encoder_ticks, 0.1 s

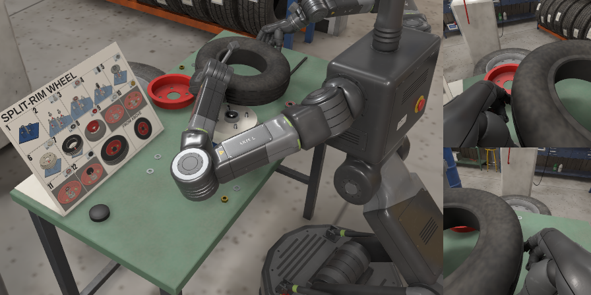R joints 85 62 -81 124 -117 50 -102, 469 -129 115, -2 53 -85, 100 3 0, 52, tips 2 2 124, 11 94 126, 6 44 71, -10 41 63, -22 39 57. L joints 60 60 -53 129 57 -64 79, 456 141 114, 3 -53 -85, -100 -7 0, 50, tips 2 -3 125, 11 -93 126, 6 -44 72, -10 -41 64, -22 -40 58. Torso joints 248. Base. Camera -351 1027 940, 49 -56 -66, -75 -66 0
3016,2754,1123,3455,719,2618,893,52,2,2,124,11,94,126,6,44,71,-10,41,63,-22,39,57,2735,2732,1447,3512,2691,1318,2952,50,2,-3,125,11,-93,126,6,-44,72,-10,-41,64,-22,-40,58,248,0,0,2048

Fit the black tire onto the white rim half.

3046,2696,1113,3507,675,2666,996,53,14,2,126,15,91,127,6,44,70,-10,41,62,-21,39,56,2718,2830,1480,3553,2765,1372,2918,51,15,-2,126,15,-91,127,6,-44,69,-10,-41,62,-21,-40,56,248,0,0,2048
